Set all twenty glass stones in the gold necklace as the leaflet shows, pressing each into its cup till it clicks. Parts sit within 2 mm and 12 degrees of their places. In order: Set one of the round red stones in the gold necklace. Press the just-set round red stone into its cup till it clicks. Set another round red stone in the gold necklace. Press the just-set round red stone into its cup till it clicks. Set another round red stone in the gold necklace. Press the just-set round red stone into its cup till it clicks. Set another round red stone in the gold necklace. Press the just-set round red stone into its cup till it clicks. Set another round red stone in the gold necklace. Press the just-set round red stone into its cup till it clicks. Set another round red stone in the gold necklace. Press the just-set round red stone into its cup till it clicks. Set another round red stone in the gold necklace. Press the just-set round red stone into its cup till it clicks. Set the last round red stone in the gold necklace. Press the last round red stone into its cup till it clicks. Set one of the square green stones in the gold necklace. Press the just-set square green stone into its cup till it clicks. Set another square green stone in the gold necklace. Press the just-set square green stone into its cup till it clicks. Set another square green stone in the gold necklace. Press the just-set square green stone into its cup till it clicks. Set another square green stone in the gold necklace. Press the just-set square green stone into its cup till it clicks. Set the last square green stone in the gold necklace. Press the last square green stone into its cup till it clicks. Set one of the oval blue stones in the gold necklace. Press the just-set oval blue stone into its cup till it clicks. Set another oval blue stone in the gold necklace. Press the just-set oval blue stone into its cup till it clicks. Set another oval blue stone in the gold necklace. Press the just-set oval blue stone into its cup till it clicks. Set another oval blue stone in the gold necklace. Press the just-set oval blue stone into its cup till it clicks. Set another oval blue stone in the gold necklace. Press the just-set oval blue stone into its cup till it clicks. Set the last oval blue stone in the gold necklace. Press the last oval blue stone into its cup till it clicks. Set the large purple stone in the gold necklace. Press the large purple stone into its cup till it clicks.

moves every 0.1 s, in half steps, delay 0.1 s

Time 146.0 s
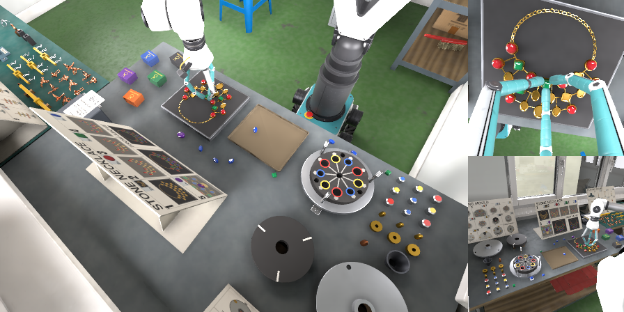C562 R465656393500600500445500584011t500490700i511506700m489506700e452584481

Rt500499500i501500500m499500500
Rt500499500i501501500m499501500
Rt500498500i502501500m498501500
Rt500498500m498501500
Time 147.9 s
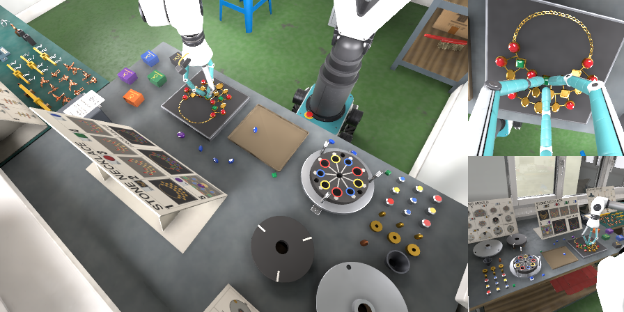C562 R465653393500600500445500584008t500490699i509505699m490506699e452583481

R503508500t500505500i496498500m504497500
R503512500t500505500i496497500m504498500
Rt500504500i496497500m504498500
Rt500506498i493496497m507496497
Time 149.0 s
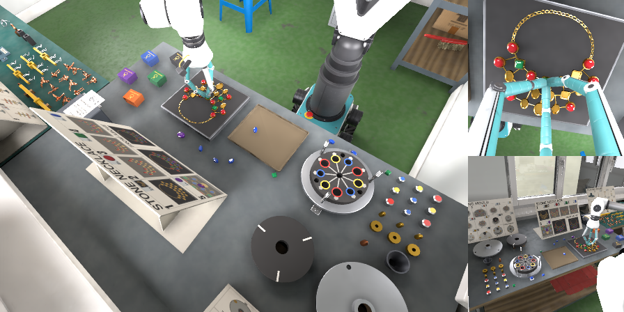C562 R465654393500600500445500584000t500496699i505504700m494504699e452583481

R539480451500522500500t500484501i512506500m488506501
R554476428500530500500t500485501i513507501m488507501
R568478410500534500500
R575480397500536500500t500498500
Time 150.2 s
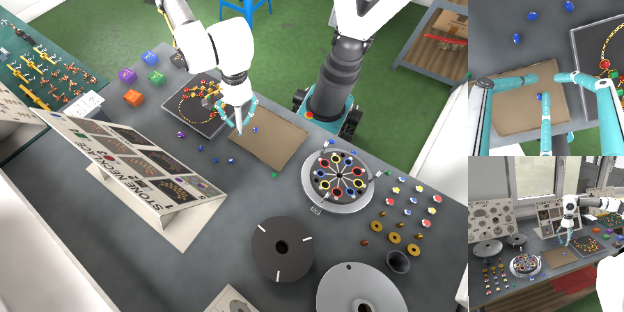C562 R494650353500600501493499600030t500479700i519511699m482511699e454579432

R584508388497538500500
R582512389497538500500
R580516393498536501500
R572522402500534500500
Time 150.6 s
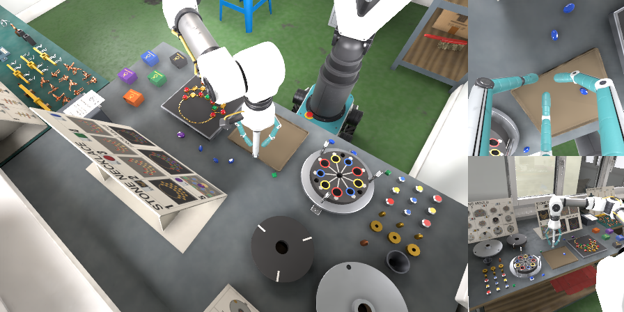C562 R507651335500600500514500599030t500479700i519511699m482511699e462578412

R557526423500532500500
R541528445498528501500
R525520469
hold
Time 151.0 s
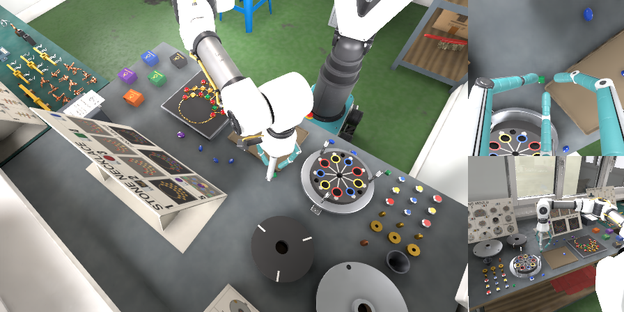C562 R516655322500600501531499595030t500479700i519511699m482511699e472580398

R506502495497504500500
R504500499
hold
hold
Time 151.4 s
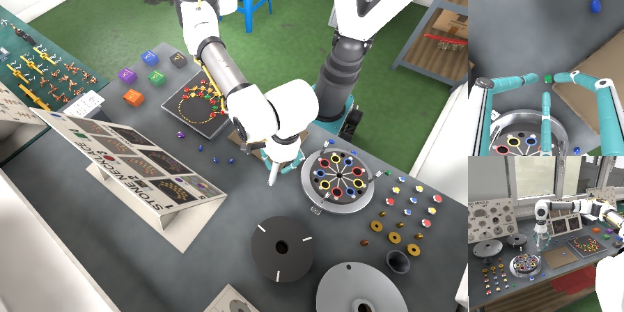C562 R518657320500600500535500594030t500479700i519511699m482511699e473581397

hold
hold
R501498502
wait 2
R501510504
R501522504
R501530504
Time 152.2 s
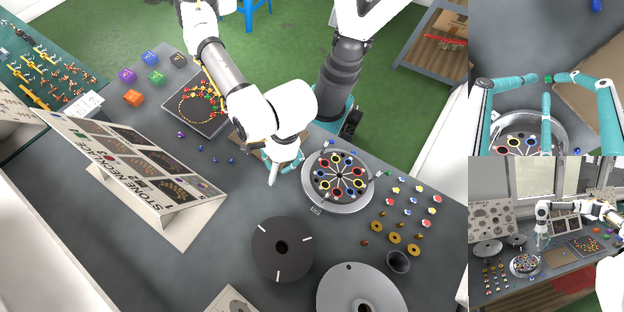C562 R518657320500600500536500593030t500479700i519511699m482511699e473581397

R501528502
R501518502
hold
hold
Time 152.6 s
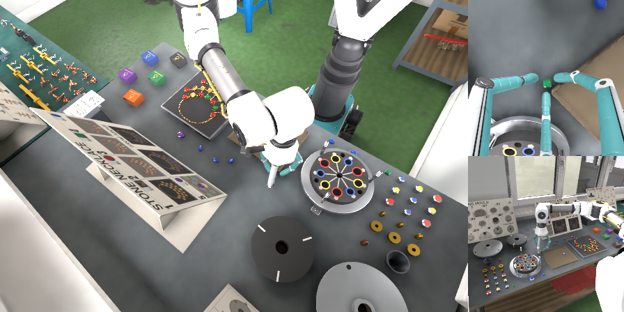C562 R518662320500600500536500593030t500479700i519511699m482511699e472584397

hold
Rt500503500i498499500m502499500
Rt500505500i496498500m504498500
Rt500505500
Rt500505500i496497500m504498500
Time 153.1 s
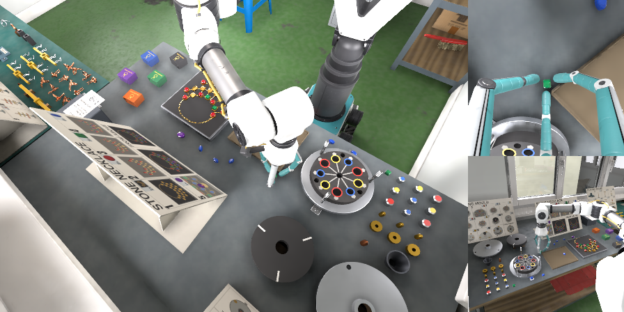C562 R517662320500600500536500593025t500482700i517510699m484510699e472584397

Rt500505500i496497500m504497500
Rt500505500i496497500
Rt500505500i495497500m504498500
Rt500505500i495497500m504498500
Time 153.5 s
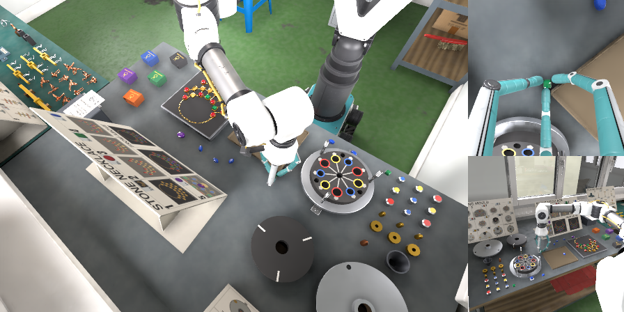C562 R517662321500600500536500593016t500488700i515509700m488507699e472584397

Rt500505500i495497500m504498500
Rt500502499i497498499m502499499
Rt500505498i492495497m507496497
Ri491495497
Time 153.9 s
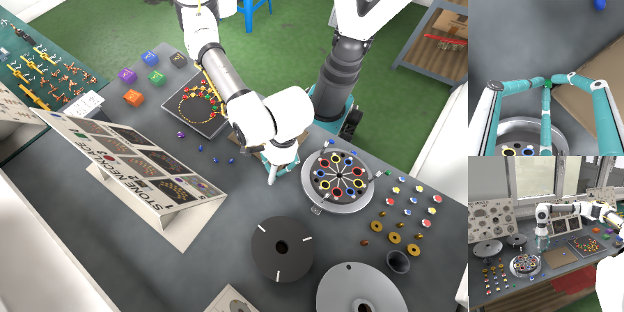C562 R517662321500600500536500593012t500491700i515508700m490506700e472584397

R504500499500500500500t500505498
hold
Ri492495497
R503498500
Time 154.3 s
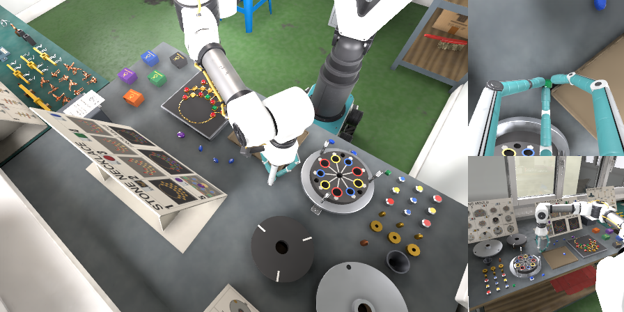C562 R517662320500600500536500593010t500492699i514508700m491505699e472584397

hold
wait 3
R503494498t500504499i493496498m506498498
R504492495t500503499
R505486494i494496498m505499498
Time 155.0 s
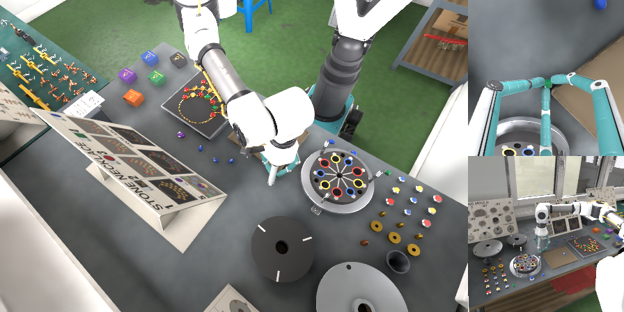C562 R517662320500600500536500593010t500492699i513508700m491505699e472584397

R505484496
R504484499i494497498
Rt500503499
Ri495497498
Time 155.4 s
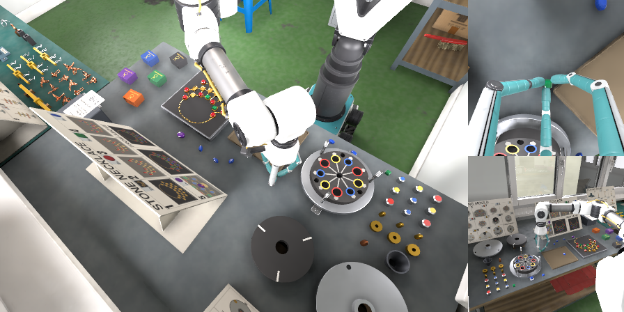C562 R518660320500600500536500593011t500492699i514508700m491506699e473583397

Rm504499499
hold
Rt500502499
R501496502500498500500
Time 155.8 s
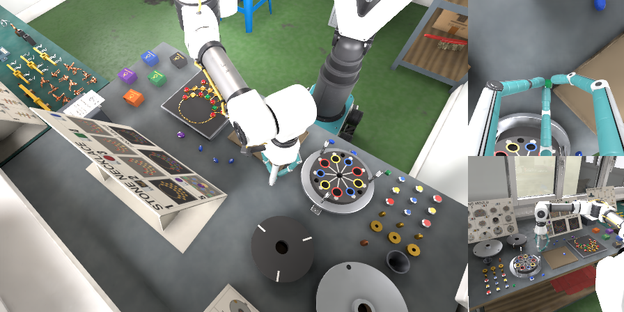C562 R518659320500600500536500593011t500492699i514508700m490506699e473583397

R496484508500494500500
R489470518500488500500
R475458541500482500500
R459452565500476500500
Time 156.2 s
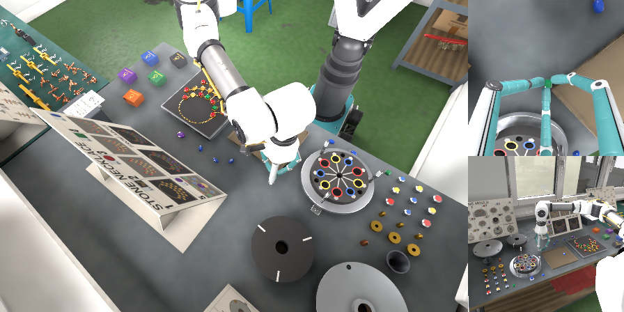C562 R517658320500600500533500594011t500492699i514508700m490506699e472582398

R445456591500472500500
R433460604500470500500e438482604
R427468614501470502500e437486614
R427474616503470500500e442490620
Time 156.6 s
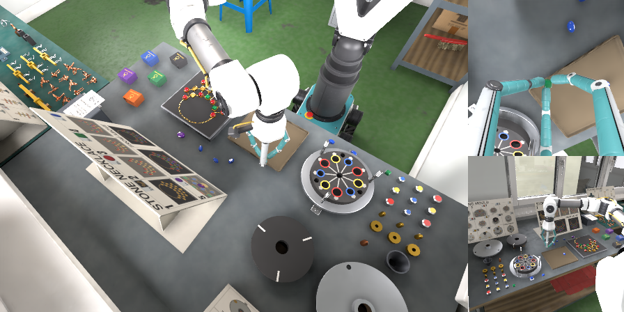C562 R509651332500600499520501598011t500492699i514508700m490506699e464579409

R425482618503468500500e449498623
R425484618502468499500e455502631
R427486619502468499500e461504636
R425488620503470500500
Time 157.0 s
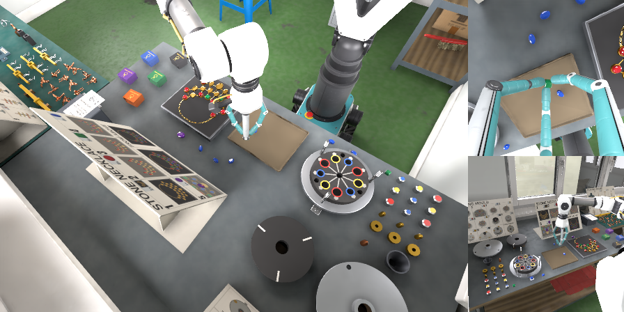C562 R497648350500600500503500600011t500492699i514508700m490506699e455577429

R425492620501470502500
R424494619501470502500
R425498618500470500500
R425500618502468499500
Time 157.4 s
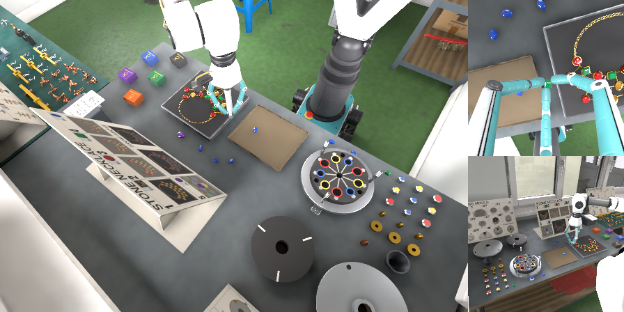C562 R484647369500600499486500599011t500492699i514508700m490506699e450578451

R425502618503468500500
R425504618503468500500
R429508612501470502500
R435514603500472500500
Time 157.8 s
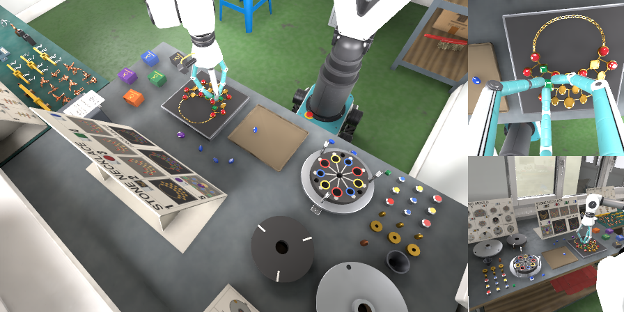C562 R472647387500600500470500595011t500492699i514508700m490506699e451581473

R448518584500474500500
R462522563501478502500
R479516538
R492508519501492502500
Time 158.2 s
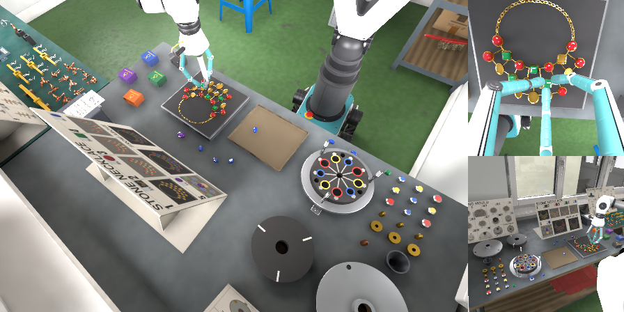C562 R463650401500600500456501590011t500492699i514508700m490506699e455583490

hold
hold
hold
hold
R503508500500496500500
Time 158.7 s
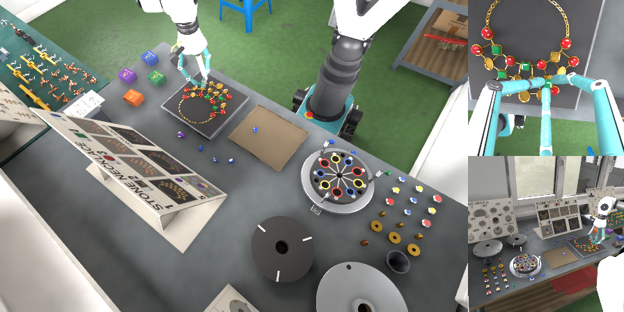C562 R461652403500600500453500588011t500492699i514508700m490506699e456583492

R503518500500494500500
R501524502
R501522502
hold
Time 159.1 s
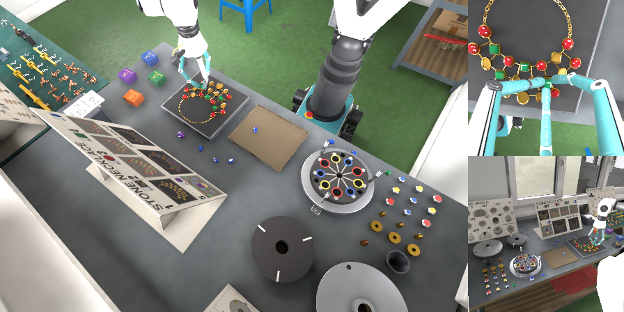C562 R461655404500600500451500587011t500492699i514508700m490506699e456583492

hold
R503500500
hold
hold
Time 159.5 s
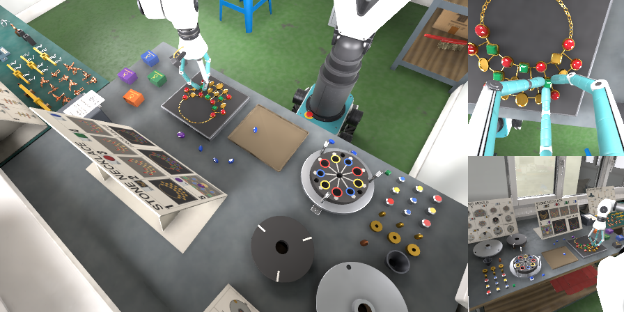C562 R461656404500600500451500587011t500491699i514508699m490506699e456584492

Rt500501500i497499499m503499499
Rt500501500i500500501m500501500
Rt500499500i501500500m499501500
Rt500498500i501501500m498501500
